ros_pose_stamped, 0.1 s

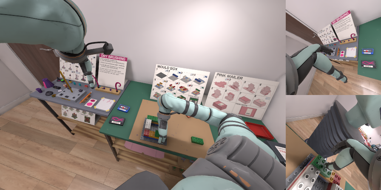R 251 -271 93, 1 0 -100, -72 70 -1, 41, tips 12 12 104, 18 66 105, 3 65 105. L 474 -43 397, 0 0 -100, -100 0 0, 81, tips 13 10 103, 18 -89 104, 3 -90 105. Base. Camera 119 -47 599, 62 -41 -67, -52 -85 5
right_pose: {position: {x: 0.2509, y: -0.2714, z: 0.0930}, orientation: {x: -0.390, y: 0.921, z: -0.002, w: 0.003}}
right_gripper: {position: 0.0407}
right_thumb: {thumb_x: 0.0122, thumb_y: 0.0124, thumb_z: 0.1045}
right_index: {index_x: 0.0180, index_y: 0.0659, index_z: 0.1053}
right_middle: {middle_x: 0.0033, middle_y: 0.0654, middle_z: 0.1049}
left_pose: {position: {x: 0.4742, y: -0.0434, z: 0.3972}, orientation: {x: -0.707, y: 0.707, z: 0.000, w: 0.001}}
left_gripper: {position: 0.0806}
left_thumb: {thumb_x: 0.0127, thumb_y: 0.0103, thumb_z: 0.1033}
left_index: {index_x: 0.0178, index_y: -0.0890, index_z: 0.1043}
left_middle: {middle_x: 0.0035, middle_y: -0.0895, middle_z: 0.1053}
base: {forward: 0.0000, left: 0.0000, turn_left: 0.000}

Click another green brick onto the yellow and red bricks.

right_pose: {position: {x: 0.2515, y: -0.2714, z: 0.0884}, orientation: {x: -0.391, y: 0.921, z: 0.001, w: 0.001}}
right_gripper: {position: 0.0408}
right_thumb: {thumb_x: 0.0123, thumb_y: 0.0117, thumb_z: 0.1045}
right_index: {index_x: 0.0179, index_y: 0.0660, index_z: 0.1053}
right_middle: {middle_x: 0.0034, middle_y: 0.0655, middle_z: 0.1049}
left_pose: {position: {x: 0.4751, y: -0.0437, z: 0.3967}, orientation: {x: -0.707, y: 0.707, z: 0.001, w: 0.000}}
base: {forward: -0.0001, left: 0.0000, turn_left: 0.000}
